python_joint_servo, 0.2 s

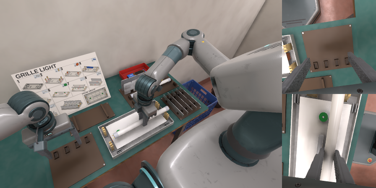R joints 93 17 -101 130 -94 81 22, 392 -15 81, 0 0 -100, -100 -3 0, 25. L joints 127 70 -124 139 98 -82 -113, 395 345 165, 0 0 -100, -3 100 0, 100. Torso joints 618. Base. Camera 54 221 734, 57 -37 -73, -51 -86 3
right.servo_j([1.629, 0.295, -1.761, 2.273, -1.646, 1.406, 0.375])
right.gripper.move(0.025)
left.servo_j([2.208, 1.217, -2.165, 2.423, 1.719, -1.423, -1.981])
left.gripper.move(0.100)
torso.move(0.618)
base.move(0.000, 0.000, 0.000)

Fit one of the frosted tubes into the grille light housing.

right.servo_j([1.620, 0.240, -1.752, 2.280, -1.651, 1.410, 0.438])
right.gripper.move(0.020)
left.servo_j([2.209, 1.216, -2.164, 2.424, 1.720, -1.422, -1.980])
